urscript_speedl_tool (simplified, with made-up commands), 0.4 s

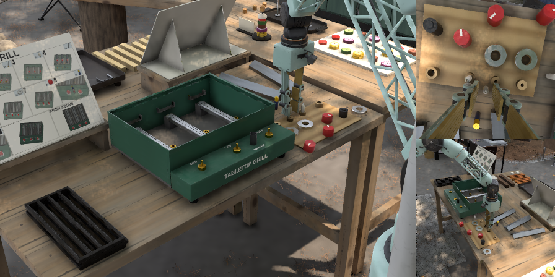R 274 1000 1885, 0 100 0, -76 0 -65, 33. Base. Camera 1043, -1 51 86, 100 2 0

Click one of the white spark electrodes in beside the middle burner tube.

speedl(in_tool([0.000, 0.000, 0.000, 0.00, 0.01, 0.00]), a=5)
rq_move(254)
set_base([0.000, 0.000, 0.000])
